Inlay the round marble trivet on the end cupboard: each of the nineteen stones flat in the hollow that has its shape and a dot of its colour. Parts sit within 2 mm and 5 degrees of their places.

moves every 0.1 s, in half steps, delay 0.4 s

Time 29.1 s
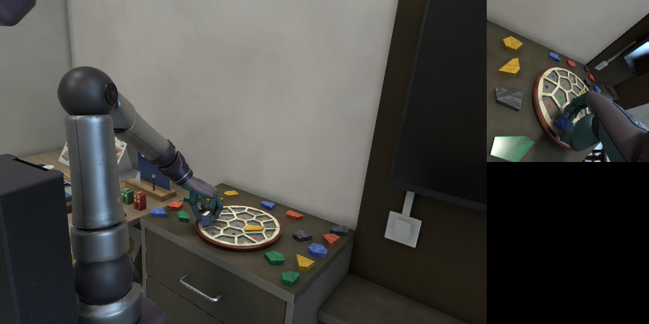C519 R481626493508599493598494519019t515530624i523564625m506564625r490542556l478542551e433527417

Rt500509498i500495499m500495498
R500498500t500503499i500498499m500498499
Rt500499500i500501500m500501500
R500494500t500497500i500503500m500503500
R500480500t500495500i500505500m500505500
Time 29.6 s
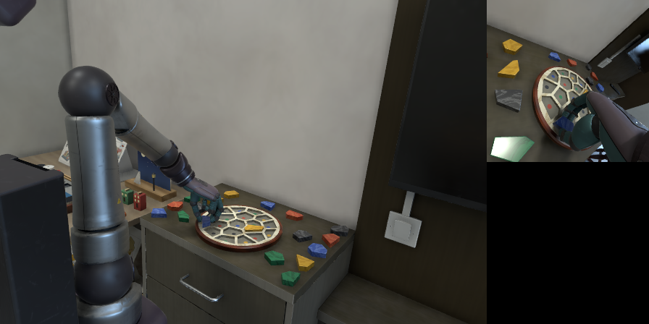C519 R482626492504600497598496518019t515530624i523564625m506564625r490543556l478542551e434527414

R505468505t500487500i500513500m500513500r500498503l500499504
R525468532t500489500i500510500m500511500r500499503l500499503
R548478567500498500500r500498506l501498505e475516567
R565488600500496500500r500499505l500500503e468526606
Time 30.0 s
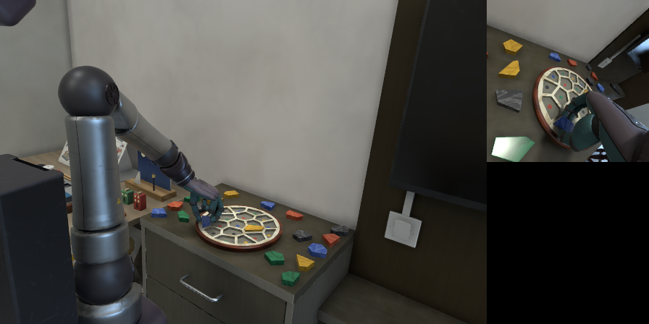C519 R481626493504600497598497518025t515528624i524567625m507567625r490543556l478542551e434527414

R572492617500492500500r500500504l500500503e478536622
R572492627500488500500r500500502l500500502
R572492631502484502500r500500502
R565494636502480502500r500500502l501500501
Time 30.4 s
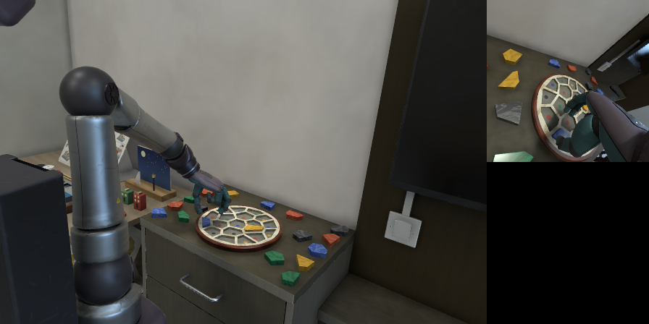C519 R486621499504600497598497519047t515516624i524578625m507578625r490541561l478540555e434527417

R555494637504476503500r500500502l501500501
R531496633504466503500
R501498620505456505500l500499501
R453502563505452505500
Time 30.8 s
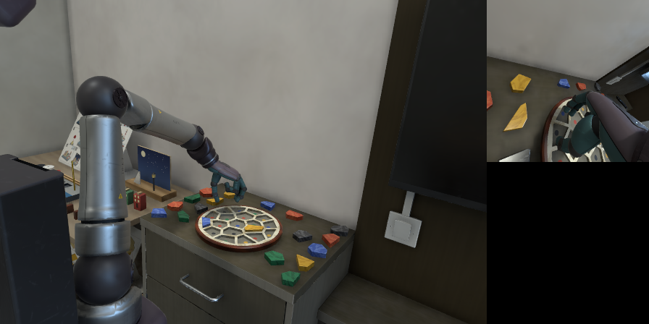C519 R497620520503600496597498525048t515516624i524578625m507579625r490540565l478540558e432533437

R413506502505456505500
R388508443504464503500
R387512412504474503500
R400514403502484502500
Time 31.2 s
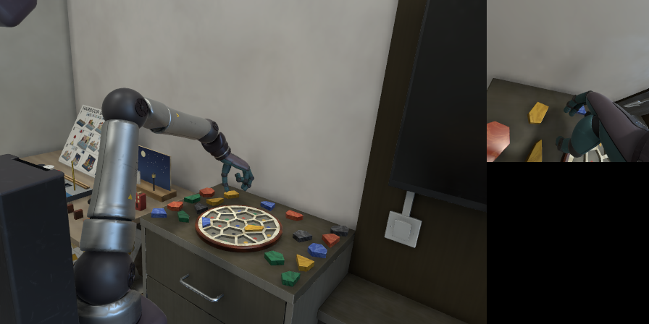C519 R501620541502600498590499543048t515516624i524578625m507579625r490540566l479539559e438541451

R418516407500490502500
R439516425
R458516446
R477512468
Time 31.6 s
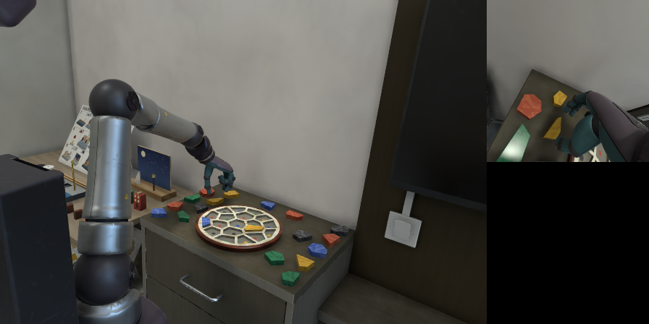C519 R484622534501600500580499560048t515516624i524578625m507579625r490540566l478539559e436535441

hold
hold
hold
hold
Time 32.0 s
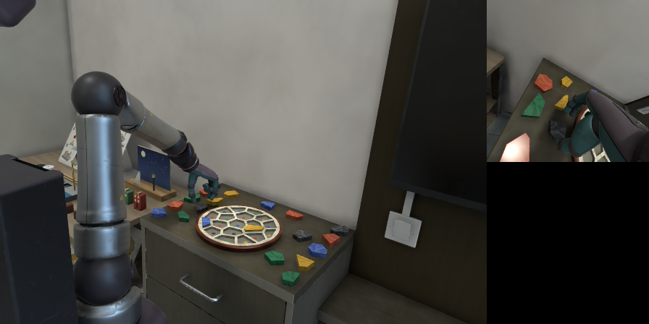C519 R475625523500600500578500562048t515516624i524578625m507579625r490540566l478539559e433530429

R500514498502498500500
R501528496
R501534496500496500500
R501526496500498500500
R500514498
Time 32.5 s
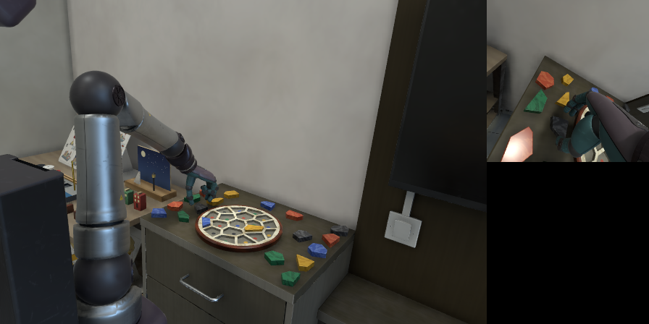C519 R474625522500600500578500562048t515516624i524578625m507579625r490540566l478539559e433530428

hold
hold
hold
Rt500506500i500494500m500494500
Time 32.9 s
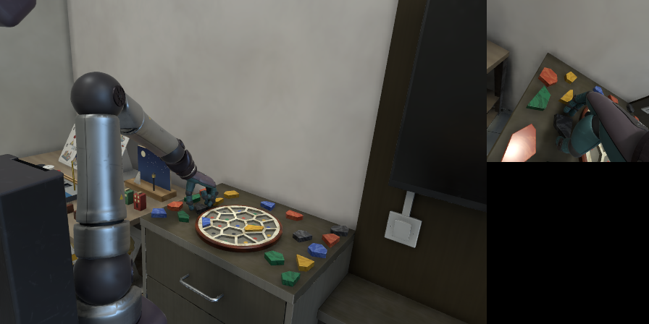C519 R474630522500600500577500564048t515516624i524578625m507579625r490540566l478539559e432531430

Rt500502500i500499500m500499500
Rt501506500i500497500m500497500r500500499l501500499
Rt500504500i500495500m500495500r500499500l501500500
Ri500495500m500495500r500499500
Rt500503500i500495500m500495500r500500501l500500501
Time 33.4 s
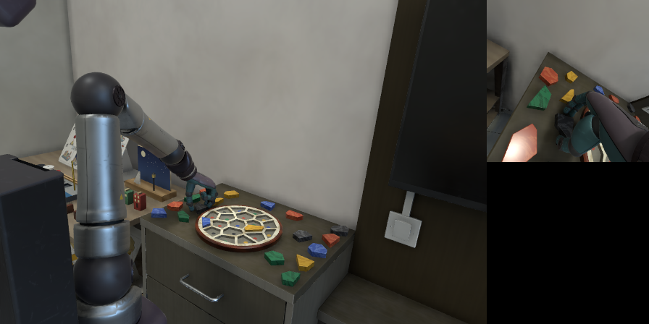C519 R474631522500600500577500564042t515518624i524575625m507576625r490540566l478539559e432531430

Rt500499500i500499500m500499500r500501500
Rt500504499i500499499m500497499r500501499l500500499
R501498496t500508498i500498499m500496498r500500497l500500497
R501488496r500500497l501500497
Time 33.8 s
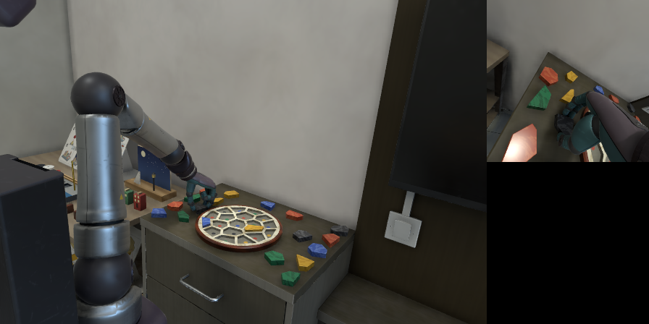C519 R474631522500600500577500564035t515522624i524571625m507572625r490540566l479539559e432531430

R504476501t500507499i500498500m499495499r500500497l501501497
R519466519500498500500t500508499i499497500m499494499r500500497
R538464543500496500500r500500497l500500498
R564464569500488498500t500509498i500496499m500493498r500500497l500500498
R583466589500478498500t500510498r500500497l500500498
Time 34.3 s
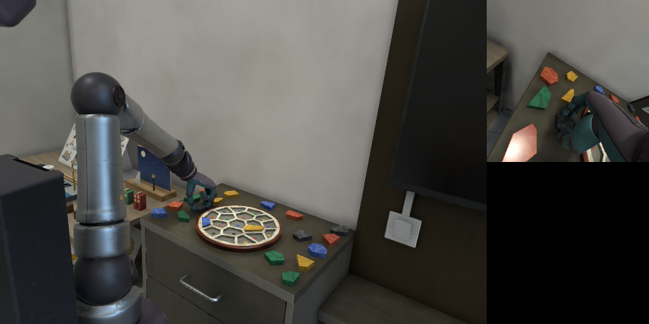C519 R474630522500600500577500564031t515524624i524568625m507572625r490540564l479539557e432531430

R600468597501464496500i500496499l500501498
R608472597501450494500t500511498m500493498r500501497l500501498
R608480583499436492500t500513497i499495499m500492497
R601488563499426492500t501514497l500501499
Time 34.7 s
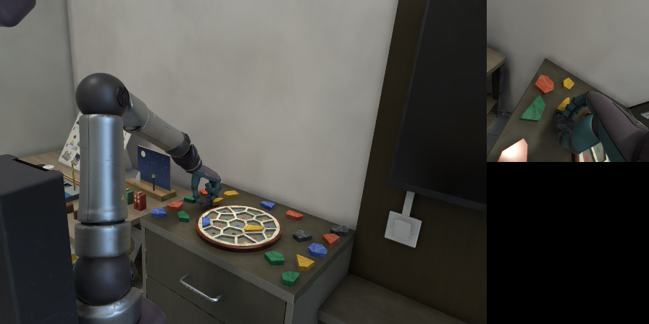C519 R478625527500600500576500565031t515524624i523568625m506571625r490540560l479540554e434532433

R586494534499420492500r499501499l500501499
R568494507499418492500
R543494475498418489500r500502499
R519494446496418489500
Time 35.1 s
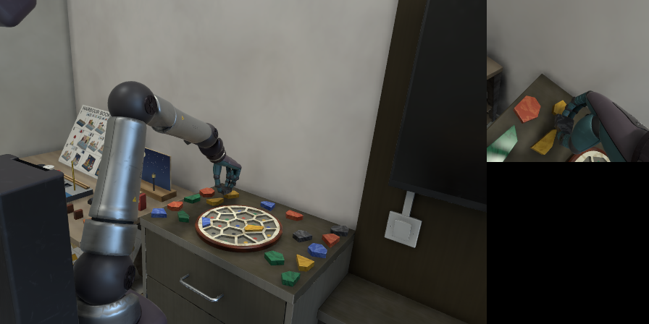C519 R494621543503600499558499582030t515524624i524567625m506571625r490541557l479541552e448536443

R492496412493420491500
R470496388493424491500
R450496372493436493500
R436498370495450495500
